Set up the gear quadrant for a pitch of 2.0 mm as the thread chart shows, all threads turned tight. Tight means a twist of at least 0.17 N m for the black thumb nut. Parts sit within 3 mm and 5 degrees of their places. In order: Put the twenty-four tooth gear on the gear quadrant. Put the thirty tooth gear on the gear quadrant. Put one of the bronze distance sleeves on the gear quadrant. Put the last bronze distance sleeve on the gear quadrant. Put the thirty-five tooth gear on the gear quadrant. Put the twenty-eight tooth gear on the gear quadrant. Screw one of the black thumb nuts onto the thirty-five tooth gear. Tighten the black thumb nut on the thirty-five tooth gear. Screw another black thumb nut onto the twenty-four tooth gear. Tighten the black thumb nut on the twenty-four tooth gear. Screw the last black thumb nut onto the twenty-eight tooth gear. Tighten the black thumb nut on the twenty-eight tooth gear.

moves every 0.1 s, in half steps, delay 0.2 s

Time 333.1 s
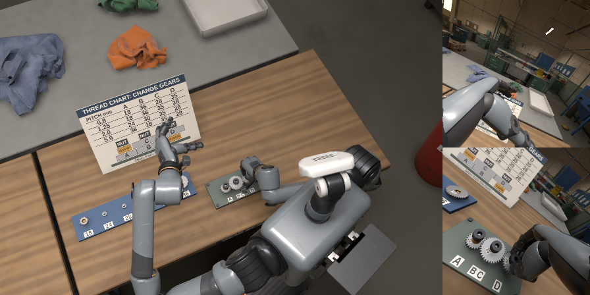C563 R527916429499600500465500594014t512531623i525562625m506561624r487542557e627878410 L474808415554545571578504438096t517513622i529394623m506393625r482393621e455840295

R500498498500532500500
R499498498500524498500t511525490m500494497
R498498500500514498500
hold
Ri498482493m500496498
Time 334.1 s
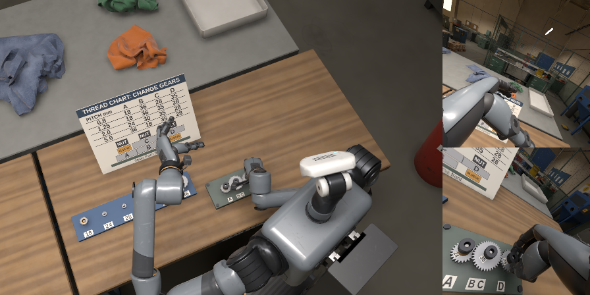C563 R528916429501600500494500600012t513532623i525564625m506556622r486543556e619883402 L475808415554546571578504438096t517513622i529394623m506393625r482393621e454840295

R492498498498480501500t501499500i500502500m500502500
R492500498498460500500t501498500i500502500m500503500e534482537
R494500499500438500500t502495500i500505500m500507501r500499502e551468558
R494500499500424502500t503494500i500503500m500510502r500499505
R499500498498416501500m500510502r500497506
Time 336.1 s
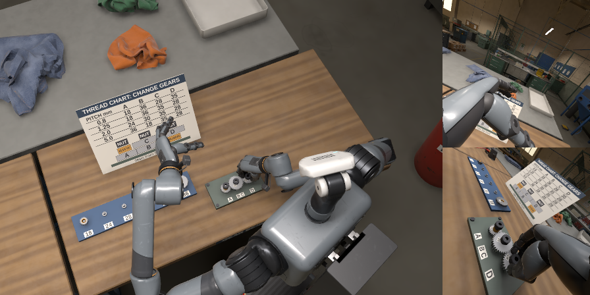C563 R526916429500600500414500551020t517528623i525564624m506563625r487540566e638864428 L474808415554546571578504438096t517513622i529394623m506393625r482393621e455840295

R500500500500512500500t501515496i500494498m500494497
R500500500500522500500t501517495i499492498m500492496r500500497
R500500502500532500500t502519494i499491497m500490496r500500497
R500500502500538498500
R501500502500540498500r500500497
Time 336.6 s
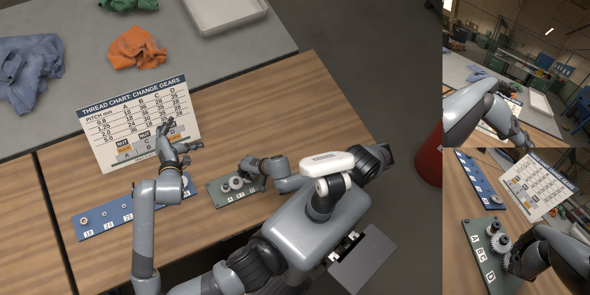C563 R526916429500600500422500563016t516531623i525562624m506563624r487540562e637867424 L474808415554546571578504438096t517513622i529394624m506393625r482393621e455840295

R501500502500540500500t505521493i499491497m500490496e475526469
R501500502502538500500t506523492i499490497m500489495r500501497
R503500503502538499500t508526490i499489496m500488494
R503500503500540498500t508527490i499488496m500487494
R501500502500540500500t509527490r500501499
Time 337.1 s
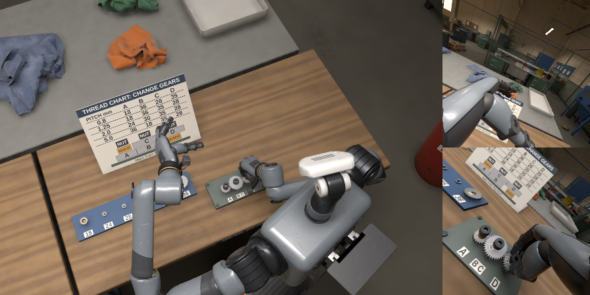C563 R526916429500600500452500588015t513531623i525561624m506562624r487541558e629876413 L474808415554546571578504438096t517513622i529394623m506393625r482393621e455840295

R502500500500540500500
R502500500500536498500
R500500500500528500500t511527490i499486495m500490496r500501499
R498500500500516500500e483508494
hold
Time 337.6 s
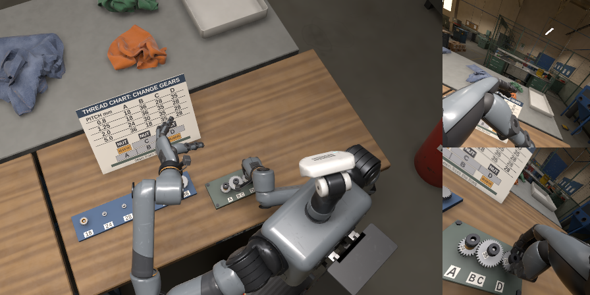C563 R527916429500600500483500599013t512531623i525563624m506559623r486542557e621881404 L474808415554546571578504438096t517513622i529394623m506393625r482393621e455840295

Rt512527490m500493497
hold
Rt509521493i499489496m500495498
R494500499500498500500t503507498i500496499m500499499
R494500499500496500500t499499500i500499500m500501500
R495500497500490500500t500499500i500501500m500501500
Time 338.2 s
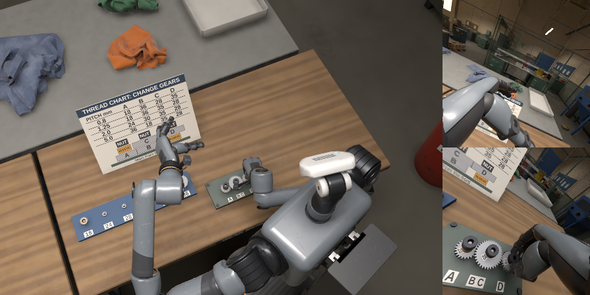C563 R527916429501600500486500599013t513531623i525564625m506559623r486543556e620882405 L474808415554546571578504438096t517513622i529394623m506393625r482393621e454840295

R497500497500480502500t500498500i500502500m500502500
R497500497498460501500t501498500i500502500m500502500
R499500498498440500500t502494500i501505500m500506500r500499502
R500500500500428500500t503495500i500504500m500507501r500499505e558454566
R500500500500424502500t503497500i500502500m500507501r500499505
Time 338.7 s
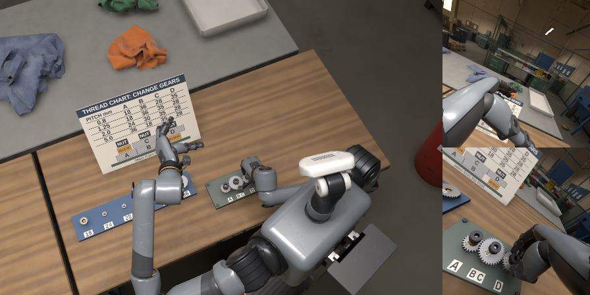C563 R527916429501600500458501591022t513527623i525567625m506563623r486543557e627878411 L474808415554545571578504438096t517513622i529394624m506393625r482393621e454840295

R500500500498424501500t503500500m500504501r500499505
R500498500498432501500m500501501r500499505
R500498500500458502500r500499505
R500498500500484502500m500499500
hold
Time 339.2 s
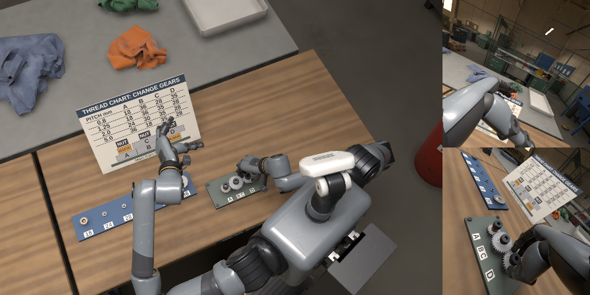C563 R527916429501600500415500553028t516524623i525569625m506570625r487541564e637866426 L474808415554546571578504438096t517513622i529394623m506393625r482393621e455840295

hold
Rt500502501i500497500m500497500
R498500500t500504500i499494500m500495500
R498500500500502500500t500504500m500495500
Rt500505500i499494500m500495500
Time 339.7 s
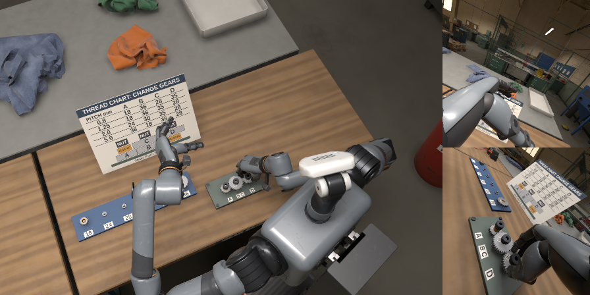C563 R526916429500600500413500550024t517526624i525566625m506567625r487540566e638864427 L474808415554546571578504438096t517513622i529394623m506393625r482393621e455840295

Rt500502500i499494500m500495500
R500500500500502500500t501500500i500498500m500499500
Rt501511497i500495498m500495498r500500499
R502502499500504500500t502522493i499490496m500491495r500500497e499498504
R502500499500508500500t503529489i499486494m500487493e496502499
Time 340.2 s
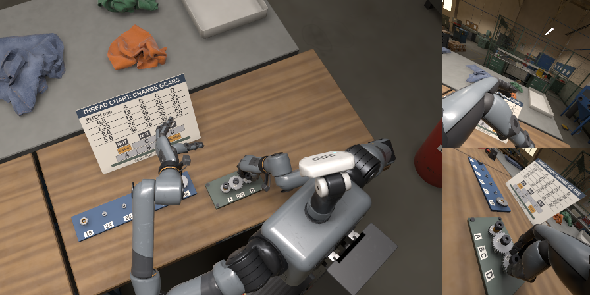C563 R526916429500600500414500551019t517527624i525562625m506563625r487540566e638865427 L474808415554546571578504438096t517513622i529394623m506393625r482393621e454840295

R500500500500514500500t503527490m500487494r500500497
R500500502500524500500t503527490i499486495m500486494r500500497
R501498502500532500500t503524491i499488496m500487495
R501498502500536498500t503519494i499491497m500490496r500500497
R501500502500538498500t504520493i499490497m500488495
